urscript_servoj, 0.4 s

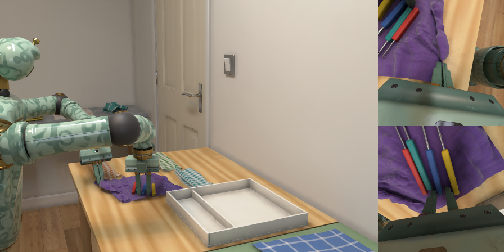R joints 115 18 -107 90 -108 90 -23, 553 -62 17, -1 0 -100, 91 -41 -1, 22. L joints 106 51 -103 129 -111 58 -29, 436 89 19, 4 -50 -87, -100 0 -5, 2. Torso joints 169. Base. Camera 190 -1307 521, 39 90 -21, 92 -40 -1
servoj([2.0019, 0.3188, -1.8753, 1.5661, -1.8935, 1.5639, -0.4024]) # right
rq_move(204) # right
servoj([1.8584, 0.8824, -1.7975, 2.2508, -1.9312, 1.0208, -0.5035]) # left
rq_move(250) # left
set_torso([0.169])
set_base([0.000, 0.000, 0.0000])

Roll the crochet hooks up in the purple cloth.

servoj([2.0006, 0.3171, -1.8755, 1.5610, -1.8928, 1.5638, -0.4056]) # right
rq_move(213) # right
rq_move(246) # left
set_base([0.000, 0.000, -0.0003])
